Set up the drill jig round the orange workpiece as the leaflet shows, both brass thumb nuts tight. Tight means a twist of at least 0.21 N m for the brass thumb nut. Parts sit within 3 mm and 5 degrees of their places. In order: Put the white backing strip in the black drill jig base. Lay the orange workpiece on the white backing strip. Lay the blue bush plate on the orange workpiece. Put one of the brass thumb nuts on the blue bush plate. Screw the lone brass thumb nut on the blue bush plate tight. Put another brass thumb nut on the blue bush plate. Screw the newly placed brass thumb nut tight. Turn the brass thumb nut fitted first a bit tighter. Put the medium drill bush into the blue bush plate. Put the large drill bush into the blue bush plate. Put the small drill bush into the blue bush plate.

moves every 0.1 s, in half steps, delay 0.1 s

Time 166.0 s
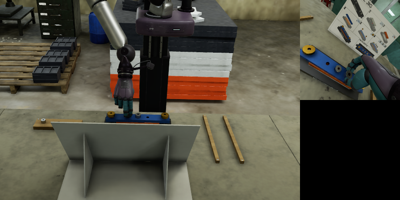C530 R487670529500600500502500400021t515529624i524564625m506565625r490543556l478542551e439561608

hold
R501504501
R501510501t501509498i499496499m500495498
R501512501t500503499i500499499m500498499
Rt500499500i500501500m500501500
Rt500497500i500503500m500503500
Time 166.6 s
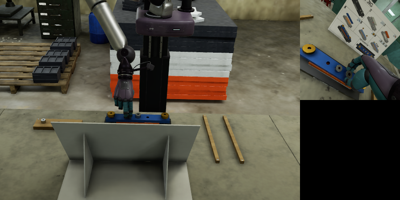C530 R487672529500600500502500400022t515528624i524565625m506566625r490543556l478542551e439563607

Rt500495500i500505500m500505500
Rt500492500i500508500m500507500r500499502l500498503
Rt500495500i500506500m500505500r500498506l500499503
Rm500502500r500499505l501498506
Ri499500500r500499503l501500504
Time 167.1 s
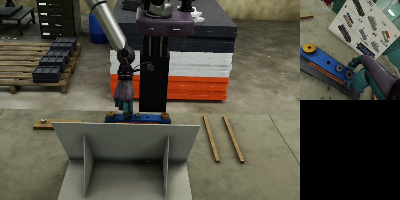C530 R487672529500600500502500400037t515521624i524573625m506573625r490541560l478541553e439563607

Rr500500502l500500503
Rr500500502l500500502
Rr500500502
Rr500500502
Rr500500502l500500501
Rr500500502
R497486503
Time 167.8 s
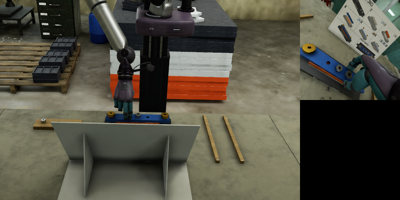C530 R487672529500600500502500400037t515521624i523572625m506573625r490541565l478540559e439563607

R491464503r500499501l501499501e503462509
R466450502e502438520
R426450501e507428524
R385464499e508424528
R359478497e514430520
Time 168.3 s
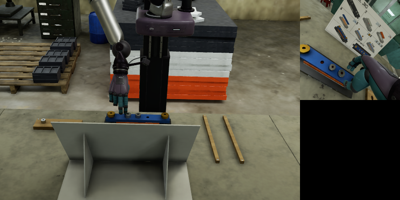C530 R477664529500600500502500400037t515521624i523572625m506573625r490540566l479539560e440552611

R347490497e521438505
R343496498e530446482
R343496498e535456470
R342496499
R340496498
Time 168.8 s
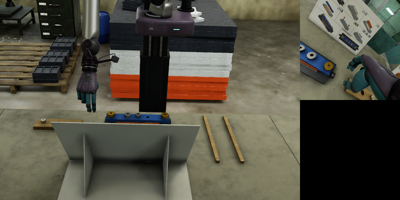C530 R445664528500600500502500400037t515521624i523572625m506573625r490540566l479539560e446541608

R340496498
R343496498
R344498499
R356510500
R374530501
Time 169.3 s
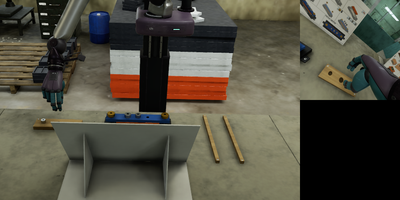C530 R412664527500600500502500400037t515521624i523572625m506573625r490540566l479539560e447548601

R408548502
R446556502
R477546502
R496528501
hold
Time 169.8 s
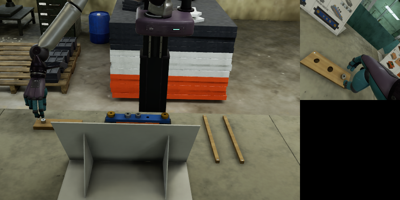C530 R400673527500600500502500400037t515521624i523572625m506573625r490540566l479539560e444563600

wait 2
R501498501
R501500501
R501516501t500505500i500498500m500497500l500500499
R503532503t500502500l501500500
R503542503t500504500l500500499
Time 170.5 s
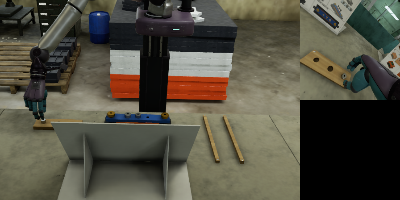C530 R400675527500600500502500400034t515523624i523572625m506572625r490540566l479539559e443565600

R501540501t500499500i500501500l500500501
R503528503i500499500
Rt500499500
Ri500499500
Rt500504500i500496500m500495500
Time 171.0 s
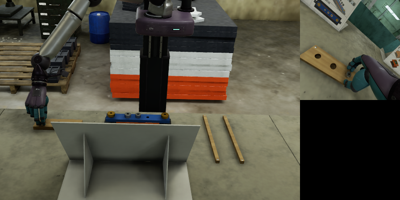C530 R400682527500600500502500400032t515523624i523570625m506570625r490540566l479539560e443570600

Ri500496500
Rt500504500i500496500m500495500
Rt500504500i500496500m500495500
Rt500504500i500496500m500495500
Rt500504500i500496500m500495500
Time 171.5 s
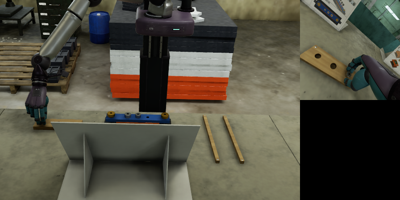C530 R400682527500600500502500400021t515528624i523565625m506563626r490540566l479539560e443570600

Rt500504500i500495500m500494500
Rt500504500i500495500m500499499
Rt500499500i500495500m500500499
Rt500504499i500499499m500496498l500500499
Rt500509497i499498498m500493498r500501498l500500498
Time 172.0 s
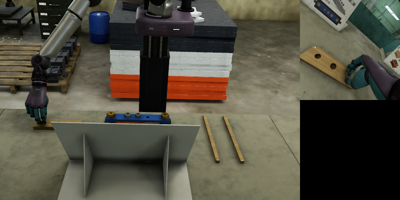C530 R400682527500600500502500400015t515530625i524560626m506561625r490540566l479539560e443570600

Rt501510497r500500497l501500497
Ri499497499r500500497
Rm499494498r500500497l501501497
Ri499496499r500500497
R501498501500498500500i499495499r500500497l501500498
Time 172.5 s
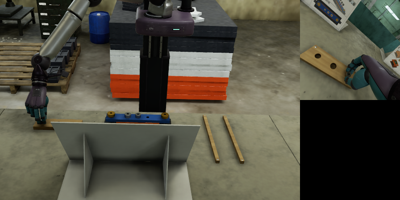C530 R400682527500600500502500400013t516532624i523561625m506560626r490540562l479540556e443570600

Rt500509498r500500497l500500498
Rl500500498
Rr500501497l500500498
R501488501t499510497l500501498
R501474501
